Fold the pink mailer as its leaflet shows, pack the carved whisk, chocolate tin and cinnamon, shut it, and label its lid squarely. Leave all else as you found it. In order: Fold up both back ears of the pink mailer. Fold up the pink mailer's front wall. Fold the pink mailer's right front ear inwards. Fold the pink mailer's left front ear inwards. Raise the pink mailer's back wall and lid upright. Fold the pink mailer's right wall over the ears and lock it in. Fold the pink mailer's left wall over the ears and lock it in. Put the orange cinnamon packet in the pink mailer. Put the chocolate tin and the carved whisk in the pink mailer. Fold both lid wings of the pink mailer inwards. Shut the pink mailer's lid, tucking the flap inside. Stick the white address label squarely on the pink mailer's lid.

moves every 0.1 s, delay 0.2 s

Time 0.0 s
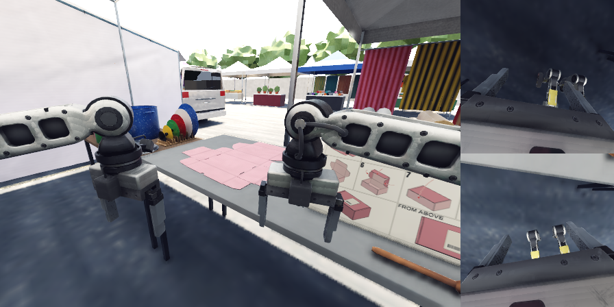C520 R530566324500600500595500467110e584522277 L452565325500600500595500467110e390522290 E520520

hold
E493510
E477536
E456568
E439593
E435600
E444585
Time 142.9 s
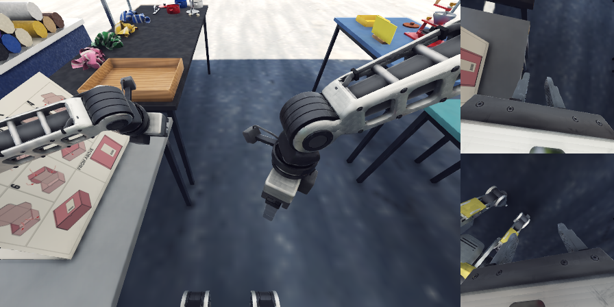C550 R525594297500600500549500587080e587502297 L448593348501582557600502496031e388554275 E500550

Le514530493
Le517530493
L501500500e519530492
Le522530492
Le525529492
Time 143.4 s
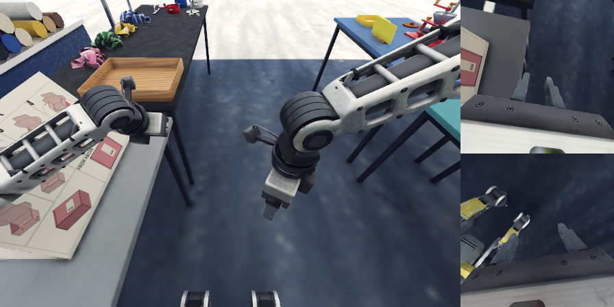C550 R525594297500600500549500587080e587502297 L448593348501582557600502496031e395569271 E500550

Le528528492
Le526523493
hold
hold
hold
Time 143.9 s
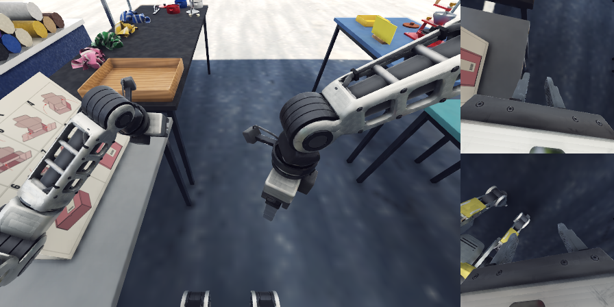C550 R525594297500600500549500587080e587502297 L448593348501582557600502496031e408584267 E500550

L486494493502501500500
L471487485503501501500
L457481477505502501500
L450478474506502500500e461487456
L446476472507502500500e462483449
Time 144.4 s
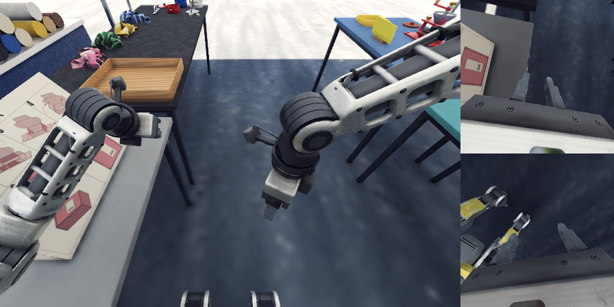C550 R525594297500600500549500587080e587502297 L442591345500580559600503495031e404583263 E500550

L446475472507502501500e468481446
L447475472506502502500e479484446
L448475473506502501500e492492450
L447473475506502502500e500499459
L446470478507503505500
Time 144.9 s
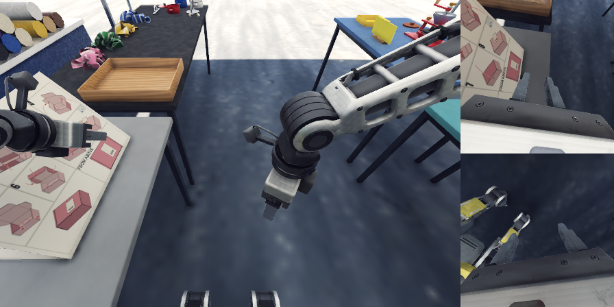C550 R525594297500600500549500587080e587502297 L414578330502573569600505492031e387575236 E500550

L446463482507504514500
L447458486506505524500
L448454490506506529500
L449452493506507530500
L450452493506506530500
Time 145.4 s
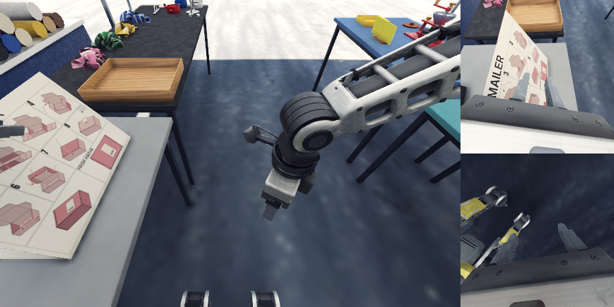C550 R525594297500600500549500587080e587502297 L387560319494564577595526486031e385572222 E500550

L449455492506506530500
L446470489506504526500
L442489486505502522500
L442510483504500516500
L444525482504498511500
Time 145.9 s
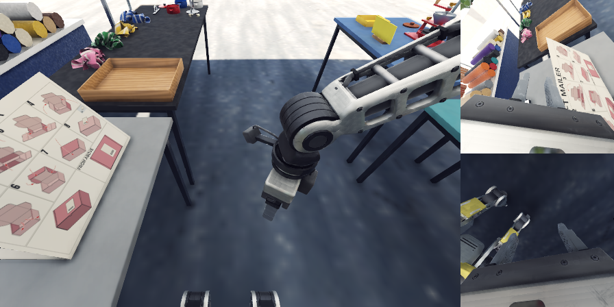C550 R525594297500600500549500587080e587502297 L359537314474546585567572481031e382566221 E500550

L445534481504497508500
L446536481503497508500
L447536482503497508500
L448536483503496508500
L454540489503494511500
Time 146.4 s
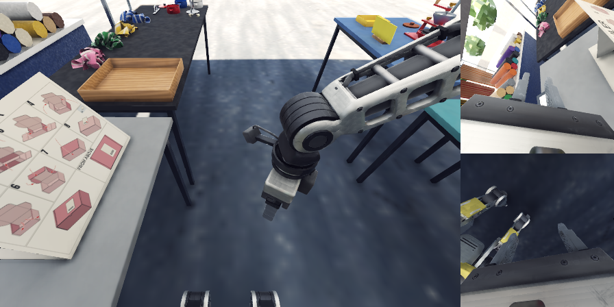C550 R525594297500600500549500587080e587502297 L329549304463534587550586488031e390576217 E500550

L462544497503492515500
L475547506502488521500
L487545514501484526500
L496539518501485525500
L501530517501488520500
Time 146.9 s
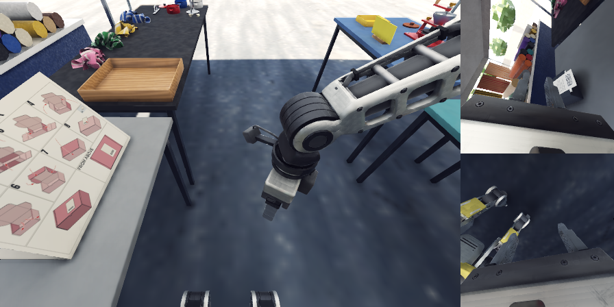C550 R525594297500600500549500587080e587502297 L307571299446518582528596497031e397584221 E500550

L501518510500493511500
L500506503500497504500
L500499501
hold
L500501501500500500500
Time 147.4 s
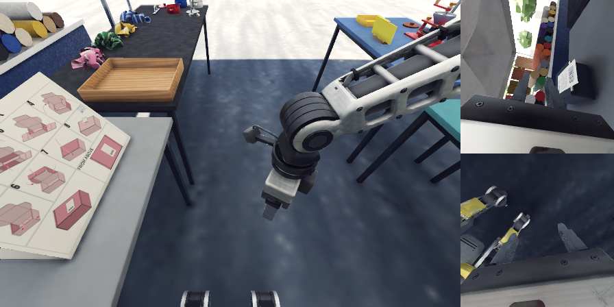C550 R525594297500600500549500587080e587502297 L306584305429500570500600500031e404590226 E500550

L499507501502497502500
L497516502504493504500
L496527501503492503500
L495533500502494502500
L497535503501498500500
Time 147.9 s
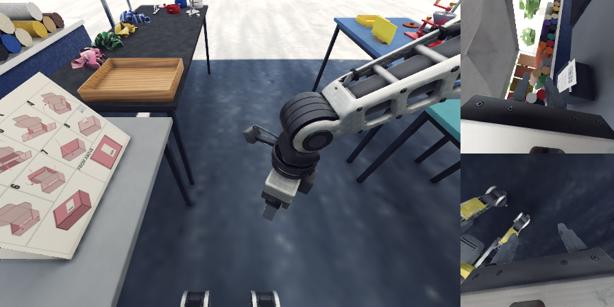C550 R525594297500600500549500587080e587502297 L306587306426496567497600503031e401587222 E500550

L497534504499502499500
L498531504497506497500
L498526505496508496500
L493516509497506497500
L487506513499503498493
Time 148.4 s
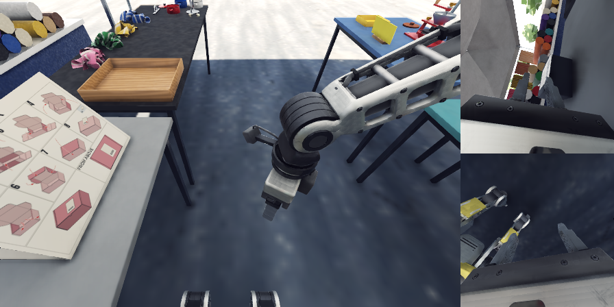C550 R525594297500600500549500587080e587502297 L304605308425496566497600503031e391579223 E500550

L485500515
L487499513
L492500508500499500500
L497500503
hold
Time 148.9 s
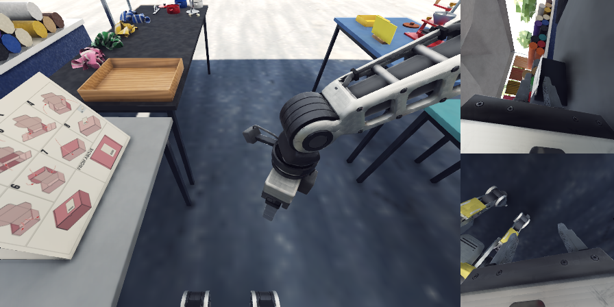C550 R525594297500600500549500587080e587502297 L298609314429499571500600501024e385573235 E500550

L500500500
hold
L500500500500500500476
L500500500
hold
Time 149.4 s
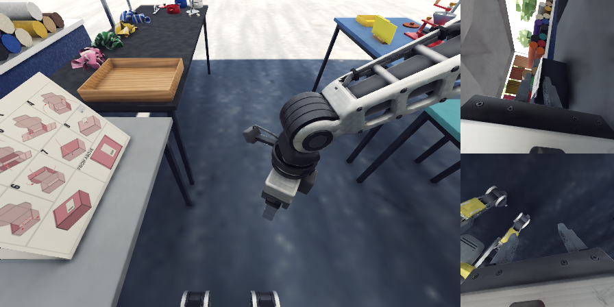C550 R525594297500600500549500587080e587502297 L298609315429499570500600501024e386573237 E500550

hold
hold
hold
hold
hold
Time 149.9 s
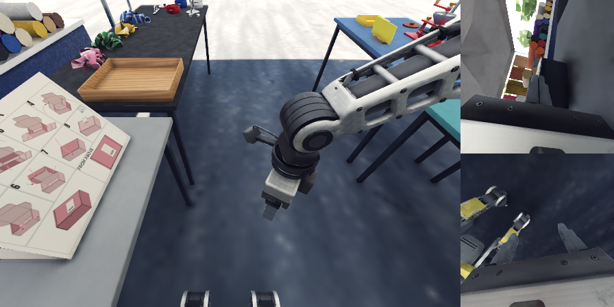C550 R525594297500600500549500587080e587502297 L298609314429499570500600501000e386573237 E500550

L504489501
L508475502
L510459500e504503467
L509448497499501500500
L513442490497507499500
L518441483496513499500
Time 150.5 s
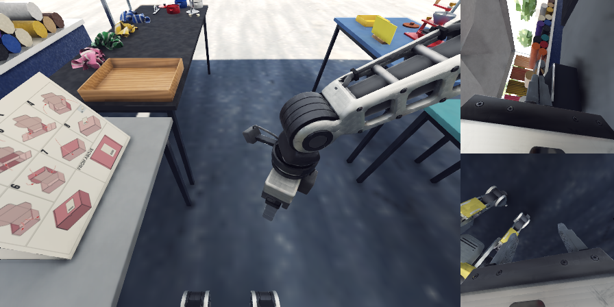C550 R525594297500600500549500587080e587502297 L301596315429500570500600500000e386574228 E500550

L524441481495516499500e493475455
L530443486494517499500e489466456
L537447496495516498500
L542451505496513498500
L546454513497511498500
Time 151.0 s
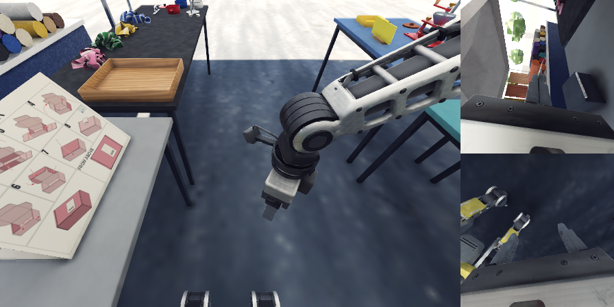C550 R525594297500600500549500587080e587502298 L313567307448509585502600491000e389570208 E500550

L549458518497510498500
L550461520497510498500
R500500502501499500494 L550464521498509499500
R497501510507496503500 L554469521498509499500
R494502520514493506489 L558476520498511498500
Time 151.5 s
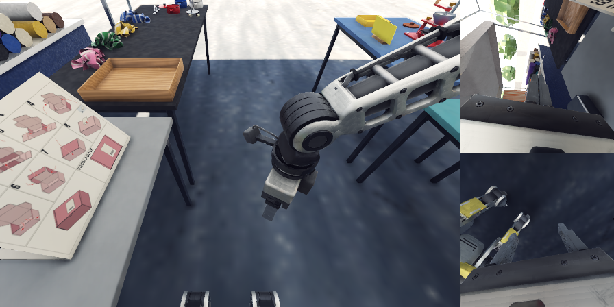C550 R525594297500600500549500587078e587502297 L338544315466516593503599484000e386563203 E500550

R492502531521490508500 L562487518500514498500
R490501537525488510492 L565498516503518499500
R488498537527486511500e517520497 L566509514504519500500
R489495535528486510492e523530496 L565516512504518500500
R491492533529487508500 L565519511504518499500
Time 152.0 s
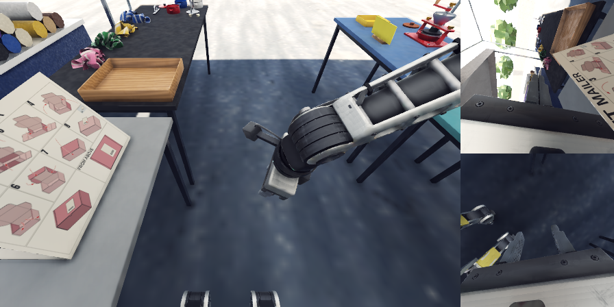C550 R521595309487595527537480591055e590504297 L366536324486517598502599483000e383561207 E500550

R491490531530488508494 L565520510504518499500
R491488527531487507500e521539491 L564520510504518500500e495495505
R494487524531488505496e521539489 L564520510504518500500
R496485520531488503500 L565521509504518499500
R495484516531487501496 L564522507504518499500
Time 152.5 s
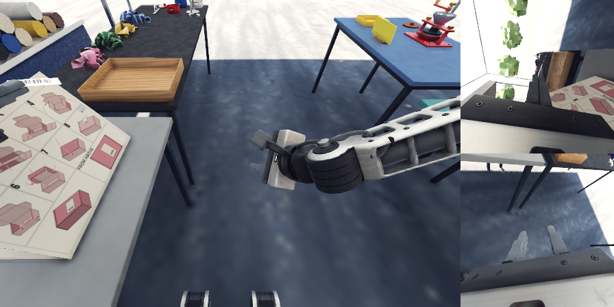C550 R515590327460563567521435573037e601520294 L404546331522508597497600492000e383562208 E500550

R496484510531487500500e516532483 L562524506503515500500
R497485505531488498500e514529484 L560526505502512500500e508526527
R498487501531488496500 L560527504502510499500e520542524
R497488498529487495497e509518486 L558529502502509499500e528545520
R498490497525489495500e510515486 L559529502502508499500
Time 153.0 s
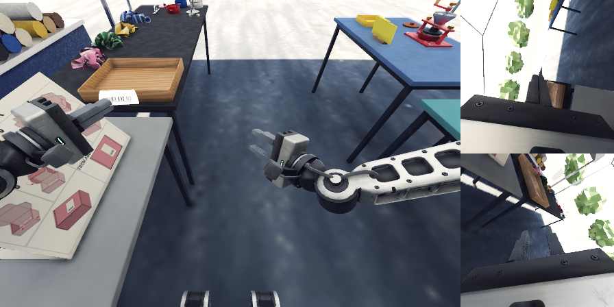C550 R514582333443521579509405531033e608536287 L438559335547502588497600499000e381565220 E500550

R499492496520492496500e505509492 L561527501502507499500
R499496497511495498500 L562525501501507499500
R499498499504498499500 L562522501501507500500
L563517501501507500500
L562514501500506500500
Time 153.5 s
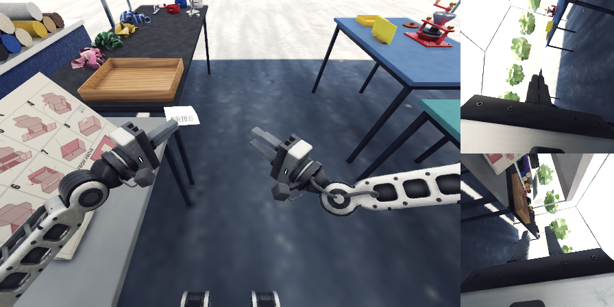C550 R513579332432498573500400498030e612543282 L470573335559498581500600503000e400587229 E500550

L554511501499505501500e542520513
L542507500499504501500e534513510
L523503500e518506505
L507501500500501500500e506502502
L500501500e500500501
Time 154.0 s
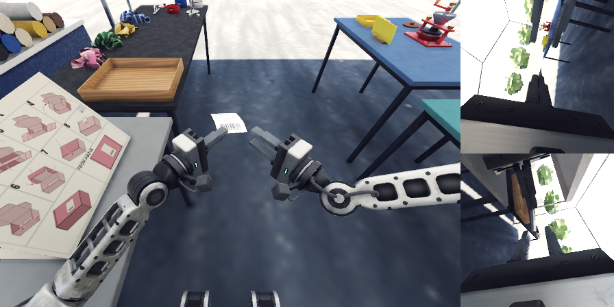C550 R513578332432498573500400497030e612542282 L498579336566498575500600503000e421599237 E500550

Le499500500
hold
hold
L499500501
hold
L499500500
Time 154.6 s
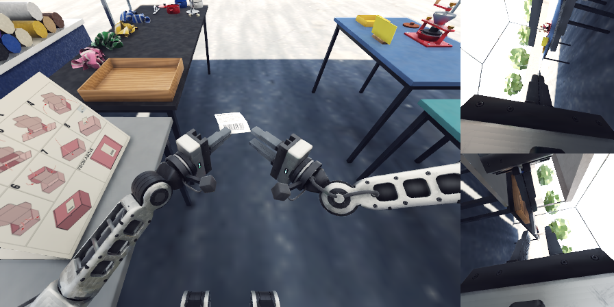C550 R513578332432498573500400498030e612542282 L498579336567498575500600503000e422599237 E500550

hold
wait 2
B498500502
B492500508
B484500516
B475499525
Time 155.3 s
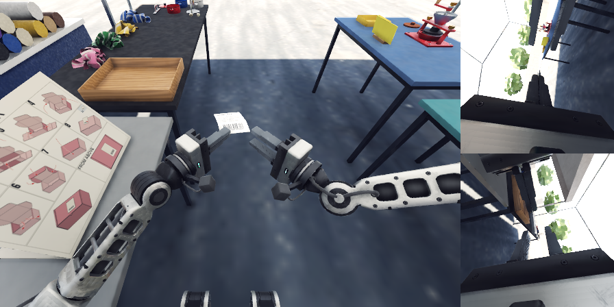C550 R513578332432498573500400498030e612542282 L498579336567498575500600503000e422599238 E500550

L499500499 B466499533
R499500499 B459499541
B452498547
B446497554
B440497559
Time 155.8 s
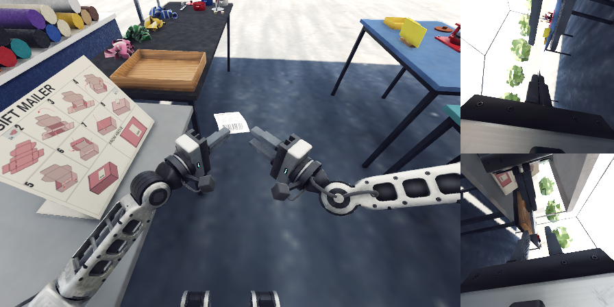C550 R513578332432498573500400498030e613542283 L498579336567498575500600503000e422599241 E500550

B436496564
L499499500 B433496567
B431495570
R500500500 L500500500 B429495571
B428495572
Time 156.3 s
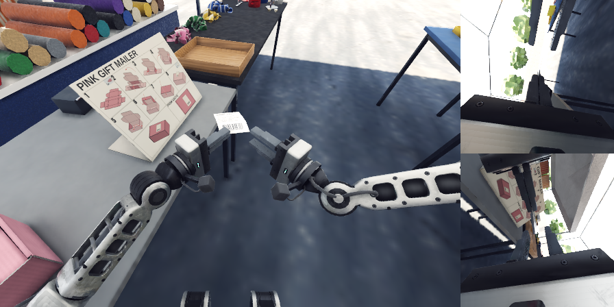C550 R513578332432498573500400497030e613542283 L497579336567498575500600503000e422599243 E500550

B429496571
B431496569
B434496566
B437496562
B442497558
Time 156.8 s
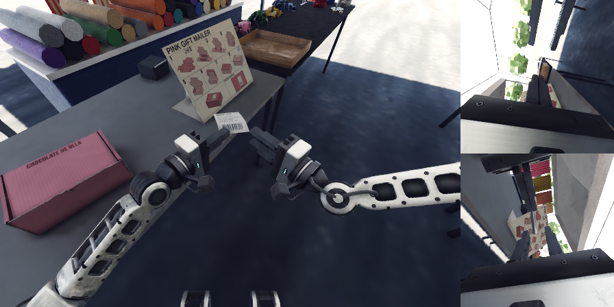C550 R513578332432498573500400497030e613543283 L497579336567498575500600503000e422599243 E500550

B448497552
B455498546
L501500501 B462499539
R501500500 L501500501 B469499531
B477499522
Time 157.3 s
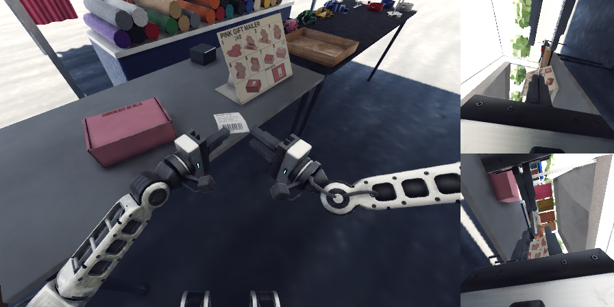C550 R512578332432498573500400497030e612543283 L497579336567498575500600503000e422599241 E500550

B486500514
R501501501 L501501501 B495500507
B506500509
B519500520
B531501535
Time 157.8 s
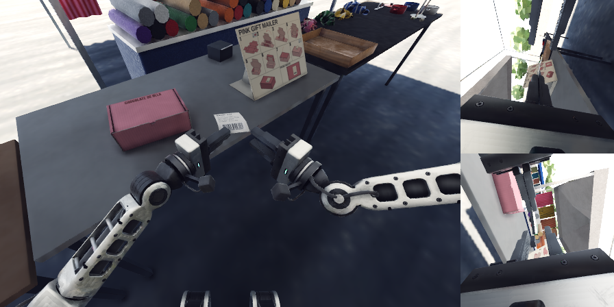C550 R513578332432498573500400497030e612542282 L498579336567498575500600503000e422599238 E500550

L499501502 B543502549
R498500501 B552503560
L499500501 B559504569
B562505573
B563505574
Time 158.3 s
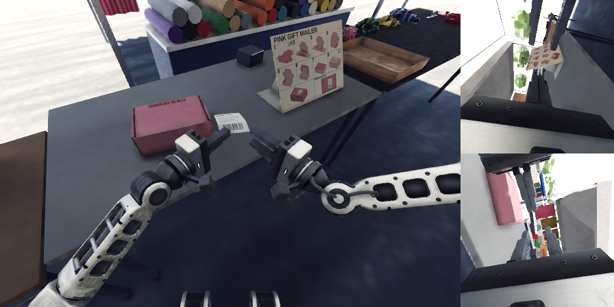C550 R512578332432498573500400497030e613542276 L498579336566498575500600503000e422599236 E500550

B561504572
R500500500 B557503567
B550503559
B540502547
B529501534
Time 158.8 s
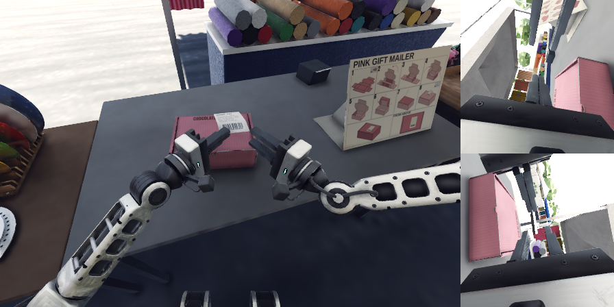C550 R512578332432498573500400498030e613542277 L497579336567498575500600503000e422599236 E500550

R501499498 B516500519
L501500499
R502499498
L501499499
hold
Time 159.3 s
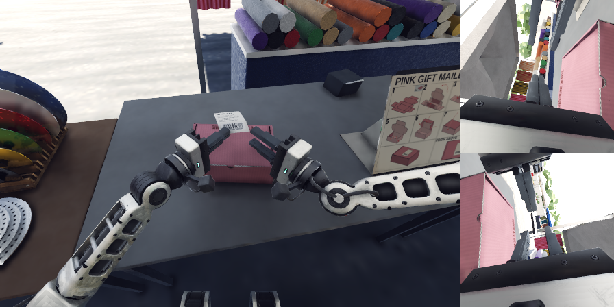C550 R513578332432498573500400498030e612542283 L498579336567498575500600503000e421599238 E500550

hold
hold
R492501508
R484503516500501500494
R482502517
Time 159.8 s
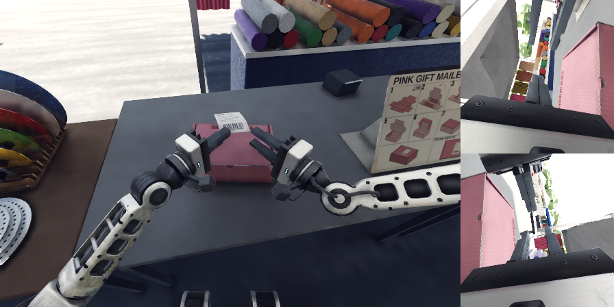C550 R513578332432498573500400498030e612542282 L498579336567498575500600503000e422599238 E500550

R486501514
R492500509
R497500503500500500476
R500500500
hold
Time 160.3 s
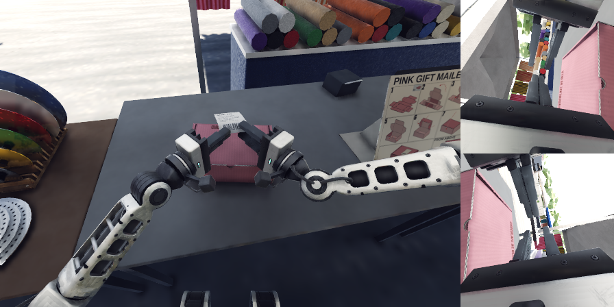C550 R506579339432498574500400497010e605544289 L498579336567498575500600503000e422599237 E500550

hold
hold
hold
L500500500500500500524
hold
hold
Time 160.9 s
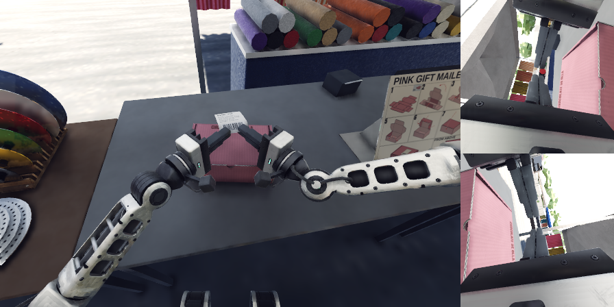C550 R506579339432498574500400497000e605544289 L498579336567498575500600503000e422599238 E500550

hold
L498500498500500500506
L490500489
R500502500500502500500 L480499479
R502511502496507500500 L471495468
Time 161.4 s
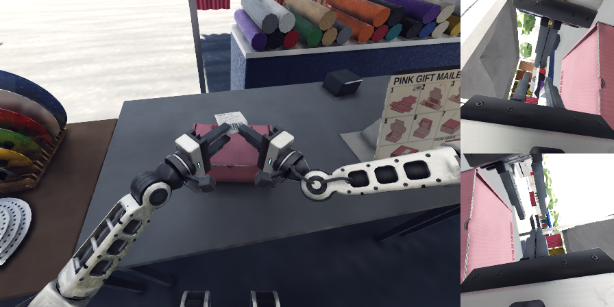C550 R506579339432498574500400497000e605544289 L498579336567498575500600503030e422599237 E500550

R503521505492513500500e487511508 L466490462
R505526506491516500500e484514509 L468489464
R505526505491516499500 L474491472
R504516503494510499500 L486494484
R501506501
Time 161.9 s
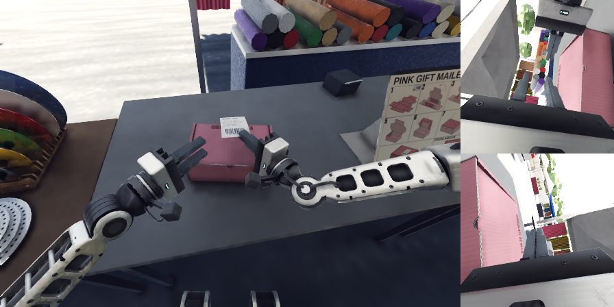C550 R507586340445505583500400506000e601549291 L483576320566498575500600503030e404590221 E500550

R501501501500501500500
R500500500
hold
hold
hold
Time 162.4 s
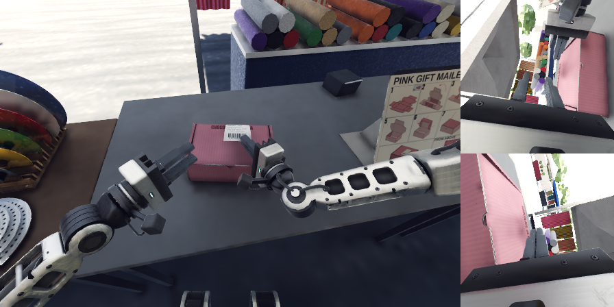C550 R508591341453510588500401511000e598552292 L480574316567498575500600503030e400585218 E500550

hold
hold
L501500500
hold
hold
hold
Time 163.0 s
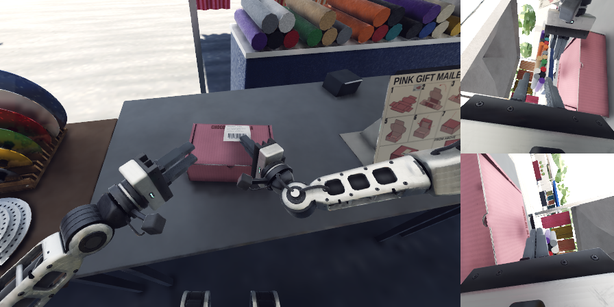C550 R508591341453510588500401511000e598552292 L480574316567498575500600503030e400586218 E500550

L504504514494501506495
L508509529488503513488e519520536
L510513541483504518500e523521560
L511516547480504521494e525514578
L512516550479504523500e529503587
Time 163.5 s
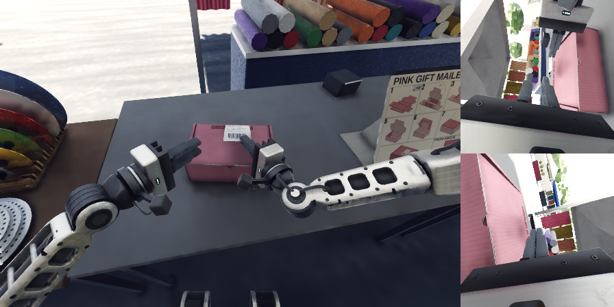C550 R508591341453510588500401511000e598552292 L482577324568514572488599492018e404590225 E500550

L512515550479504524488e528487589
R500507501 L511514550478504524500e527473588
R500516502 L510514549478504524500e531463581
R500519500 L516515539482504519500
R500516497 L524517525488502513500
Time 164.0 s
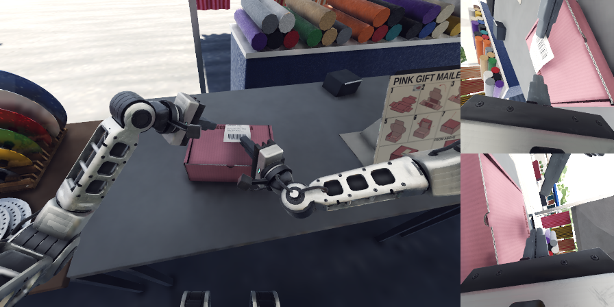C550 R508593341453510588500401511000e598552292 L488585350556566551449575459000e418588269 E500550

R500513495 L531520512494501507500
R500512496 L535521504
R500509498 L527522500
L514521500
R499501500500499500500 L504521501
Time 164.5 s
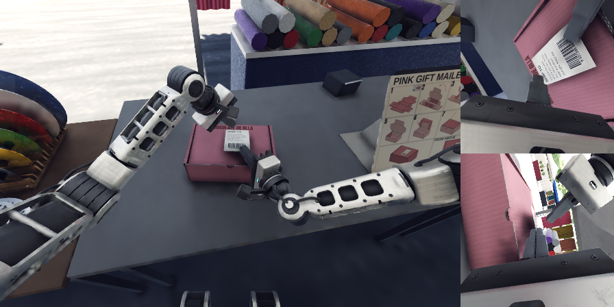C550 R508601340453510588500401511000e596557291 L503595360545581537436558450000e434578288 E500550

R500500500500499500514 L500520500
R501497500 L499514500
R500494500
R500495500 L500503500
hold
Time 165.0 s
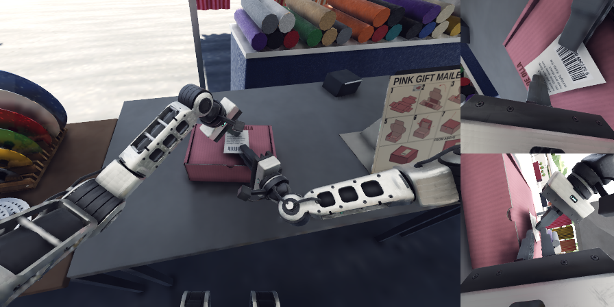C550 R508600340452510587500401511014e596558291 L505604360545581538436559451000e436581286 E500550

R505498492e504498498
R510497482500500500516e510497494
R515493475e516496489
R519487472500500500527e522492485 L500502500
R531482475500496500500e536479475 L500495499
